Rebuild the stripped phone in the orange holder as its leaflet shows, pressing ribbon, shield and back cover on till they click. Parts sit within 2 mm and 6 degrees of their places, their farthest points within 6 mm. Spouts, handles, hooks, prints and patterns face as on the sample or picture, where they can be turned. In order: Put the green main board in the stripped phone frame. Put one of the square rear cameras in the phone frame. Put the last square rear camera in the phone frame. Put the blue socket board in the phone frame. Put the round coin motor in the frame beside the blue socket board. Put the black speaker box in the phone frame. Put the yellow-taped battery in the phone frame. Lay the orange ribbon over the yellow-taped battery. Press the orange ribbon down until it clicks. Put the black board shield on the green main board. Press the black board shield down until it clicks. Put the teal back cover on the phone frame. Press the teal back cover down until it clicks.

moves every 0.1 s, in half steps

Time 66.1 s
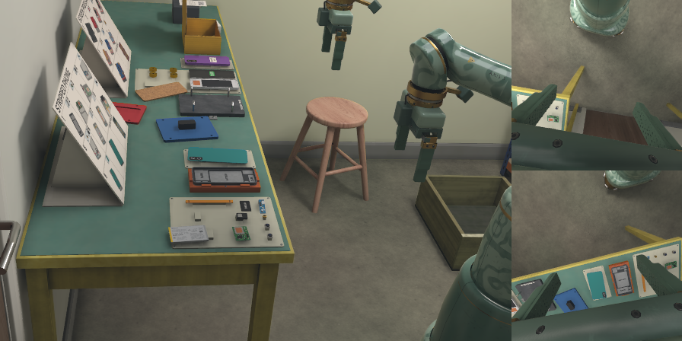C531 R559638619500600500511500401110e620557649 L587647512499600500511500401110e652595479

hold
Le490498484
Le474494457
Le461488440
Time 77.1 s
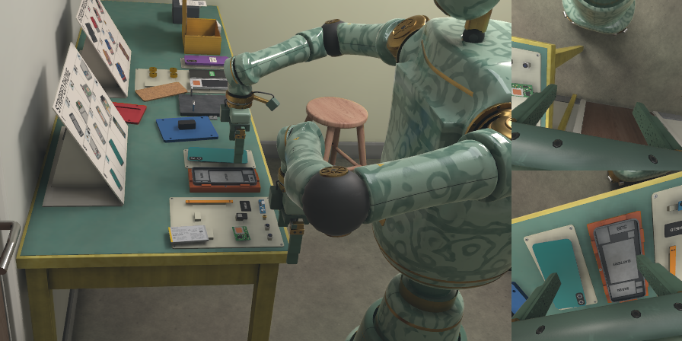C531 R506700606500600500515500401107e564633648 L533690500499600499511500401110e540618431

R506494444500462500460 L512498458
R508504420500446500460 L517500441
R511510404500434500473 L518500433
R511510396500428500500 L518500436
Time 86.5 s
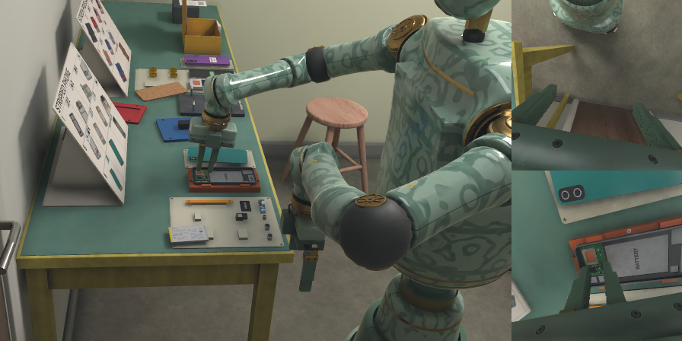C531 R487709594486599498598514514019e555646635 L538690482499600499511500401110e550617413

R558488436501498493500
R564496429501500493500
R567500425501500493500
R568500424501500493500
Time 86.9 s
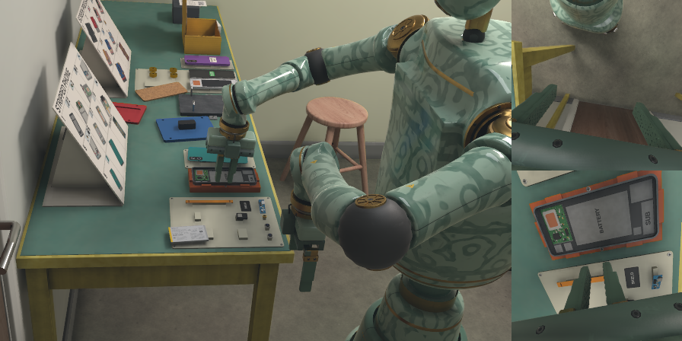C531 R501707578491600499598509515019e554648633 L538690482499600499511500401110e550617413

R568498424501500493500
R568498424501498493500
R568500424501498493500
R567502425499500492500
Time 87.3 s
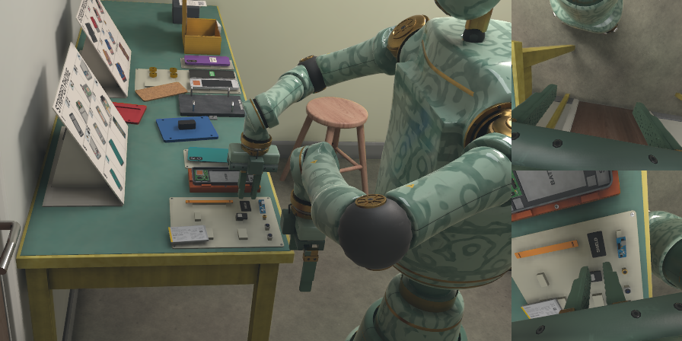C531 R516707561496600500599504516019e550652627 L538690482499600499511500401110e550617413

R560508433501500493500
R551516444501500493500
R532522466
R512524486e509522487
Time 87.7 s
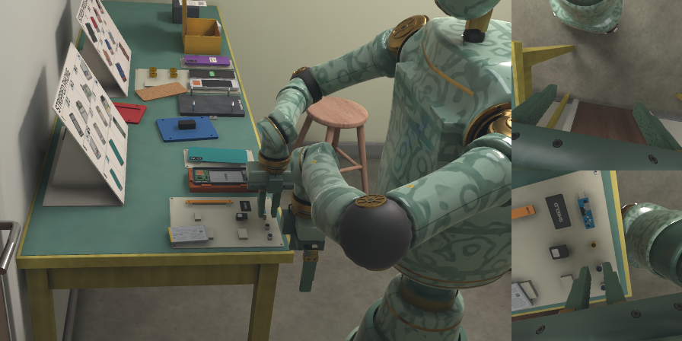C531 R526709550500600500599500515019e547656619 L538690482499600499511500401110e550617413

R503516497
hold
hold
R500504500
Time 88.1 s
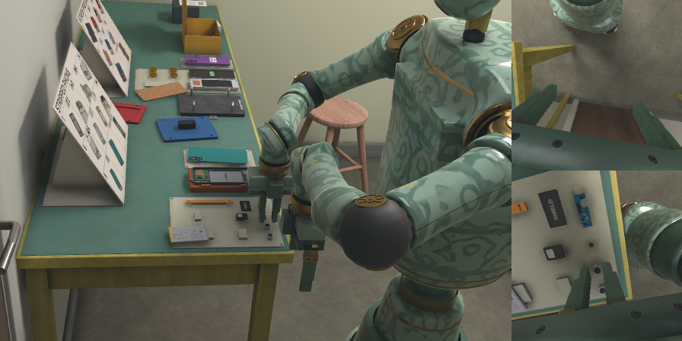C531 R527712549500600500599499515019e548658618 L538690482499600499511500401110e550617413

R502510501
R502510501
R500508500
R500506500
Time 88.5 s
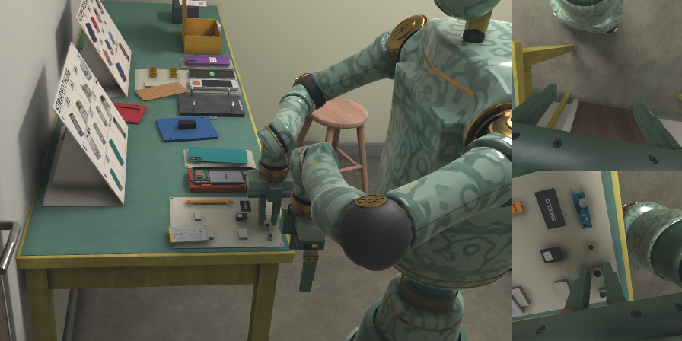C531 R527714549501600500599499515019e549659618 L538690482499600499511500401110e550617413

hold
hold
R500498500500500500490
hold
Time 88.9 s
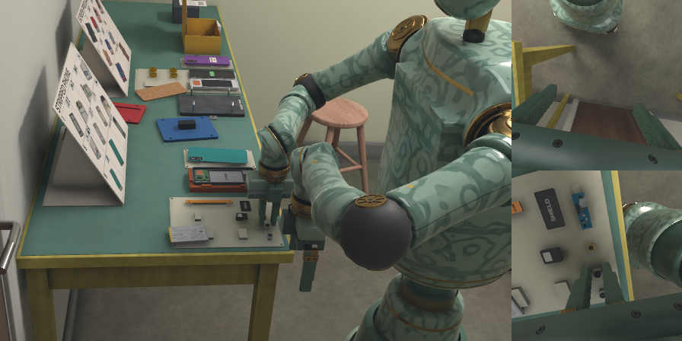C531 R527714549501600500599499515017e549659618 L538690482499600499511500401110e550617413

hold
R501498498500500500497
hold
hold
hold
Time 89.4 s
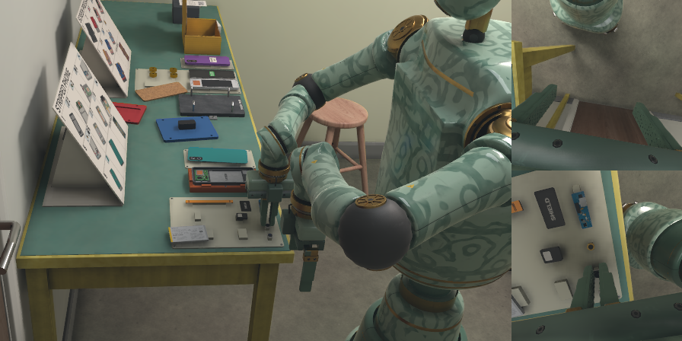C531 R527714549501600500599499515009e549659618 L538690482499600499511500401110e550617413

R500484503
R495470506
R473464525502500504500
R450466546503500505500
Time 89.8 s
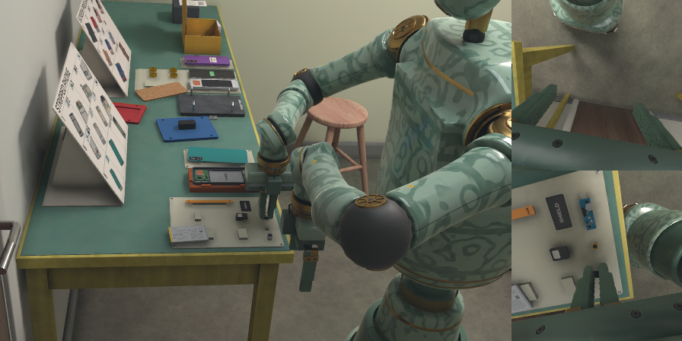C531 R526710550500600500599500516009e548656620 L538690482499600499511500401110e550617413

R432480563503500508500
R423494571503500508500
R418500574505500510500
R418498574505500510500
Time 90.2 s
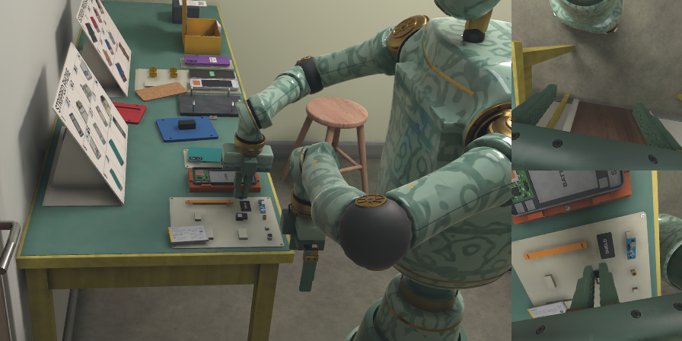C531 R511707564494600503599505515009e549650626 L538690482499600499511500401110e550617413

R418498574505502510500
R419500576506502511500
R423502571504500511500
R431506562502500510500
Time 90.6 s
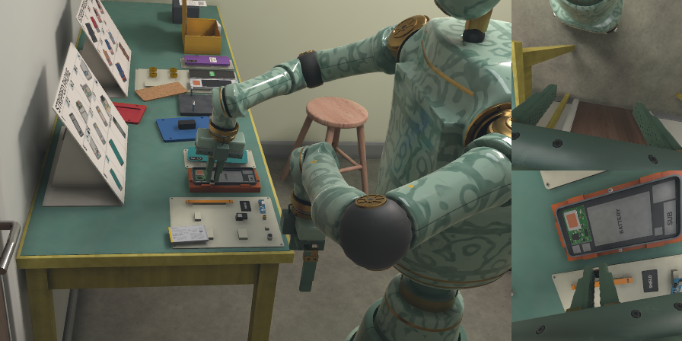C531 R490707582487599507598512515009e549648629 L538690482499600499511500401110e550617413

R455514540503500508500
R477520520
R492514506
hold
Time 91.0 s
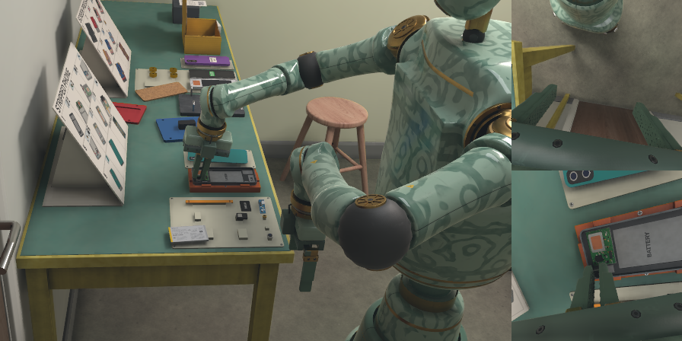C531 R484710588484598508598515515009e549649628 L538690482499600499511500401110e550617413

hold
hold
R503500500
hold
R500504500
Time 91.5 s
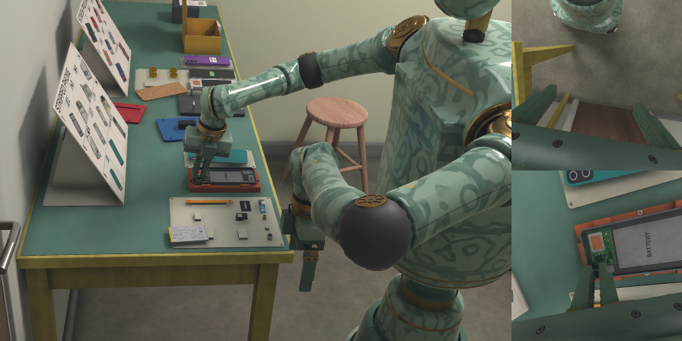C531 R484710588483598508598515516009e549649628 L538690482499600499511500401110e550617413

R500510500
R503508500
R504502498
R505500497
